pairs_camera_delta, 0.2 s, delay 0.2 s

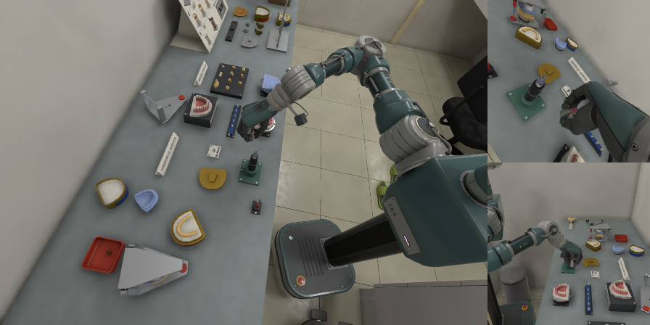R 24 -87 742, -11 49 86, -97 14 -21, 14, tips 15 30 125, 24 59 125, 6 59 125, -10 43 56, -22 42 51. Base. Camera 693, 10 -49 -87

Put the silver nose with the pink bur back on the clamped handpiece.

position x=+13 y=+4 z=-84 rotation rx=-0.5 ry=+1.6 rz=+2.2 grip=-14 thumb thumb_x=+1 thumb_y=+14 thumb_z=-4 index index_x=-2 index_y=-7 index_z=-3 middle middle_x=+0 middle_y=-8 middle_z=-3 ring ring_x=+0 ring_y=+0 ring_z=+0 little little_x=+1 little_y=-1 little_z=+1 | base forward=+0 left=+0 turn_left=+0.0
